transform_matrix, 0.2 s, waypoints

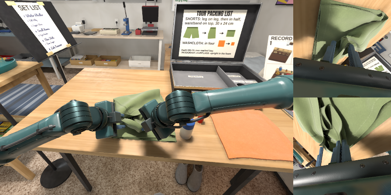R 428 45 832, 38 45 -81, -54 -60 -59, 2. L 451 136 826, 64 -27 -72, 77 22 60, 32. Base. Head 5 36. Camera 117 8 1191, 81 7 -59, 9 -100 0
right matrix: 0.748 -0.542 0.382 0.428 -0.663 -0.596 0.452 0.045 -0.018 -0.592 -0.806 0.832; gripper: 0.002
left matrix: 0.005 0.767 0.641 0.451 0.938 0.219 -0.269 0.136 -0.346 0.603 -0.719 0.826; gripper: 0.032
base: 0.000 0.000 0.000
head: 0.089 0.629

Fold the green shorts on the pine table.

right matrix: 0.749 -0.541 0.383 0.428 -0.662 -0.597 0.453 0.045 -0.017 -0.593 -0.805 0.832; gripper: 0.000
left matrix: 0.004 0.767 0.642 0.449 0.938 0.220 -0.268 0.137 -0.347 0.603 -0.719 0.829; gripper: 0.037
